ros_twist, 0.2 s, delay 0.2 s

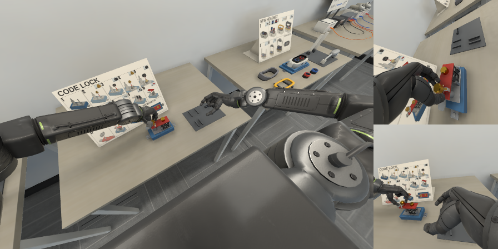R 396 -302 193, 13 75 -64, 98 -17 0, 32, tips 12 8 104, 12 70 105, 5 37 62, -8 34 55, -18 33 50. L 514 -87 108, -1 1 -100, -66 75 1, 26, tips 13 -20 104, 20 -59 106, 5 -58 105, -8 -34 56, -18 -32 50. Base. Camera 114 -39 622, 48 -29 -83, -52 -86 0

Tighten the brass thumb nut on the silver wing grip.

right_twist: {linear: {x: 0.000, y: 0.000, z: 0.000}, angular: {x: 0.00, y: 0.00, z: 0.00}}
right_gripper: {position: 0.033}
right_thumb: {thumb_x: 0.000, thumb_y: 0.000, thumb_z: 0.000}
right_index: {index_x: 0.000, index_y: 0.000, index_z: 0.000}
right_middle: {middle_x: 0.000, middle_y: 0.000, middle_z: 0.000}
right_ring: {ring_x: 0.000, ring_y: 0.000, ring_z: 0.000}
right_little: {little_x: 0.000, little_y: 0.000, little_z: 0.000}
left_twist: {linear: {x: 0.000, y: 0.000, z: 0.000}, angular: {x: -0.01, y: -0.01, z: 0.94}}
left_gripper: {position: 0.027}
left_thumb: {thumb_x: 0.000, thumb_y: 0.000, thumb_z: 0.000}
left_index: {index_x: 0.000, index_y: 0.000, index_z: 0.000}
left_middle: {middle_x: 0.000, middle_y: 0.000, middle_z: 0.000}
left_ring: {ring_x: 0.000, ring_y: 0.000, ring_z: 0.000}
left_little: {little_x: 0.000, little_y: 0.000, little_z: 0.000}
cmd_vel: {linear: {x: 0.000, y: 0.000}, angular: {z: 0.00}}
